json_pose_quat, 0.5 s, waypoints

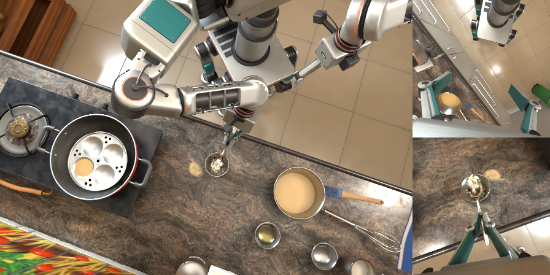R 451 -351 50, 26 -35 -90, -81 -59 0, 8. L 414 -65 290, 0 0 -100, 0 100 0, 144. Camera 588 -495 1068, -18 7 -98, 43 90 -1
{"right": {"position": [0.451, -0.351, 0.050], "rotation": [0.100, 0.869, -0.442, 0.200], "gripper": 0.008}, "left": {"position": [0.414, -0.065, 0.290], "rotation": [0.000, 0.001, -1.000, 0.001], "gripper": 0.144}}

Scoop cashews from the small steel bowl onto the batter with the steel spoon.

{"right": {"position": [0.447, -0.344, 0.073], "rotation": [0.069, 0.881, -0.447, 0.135], "gripper": 0.006}}
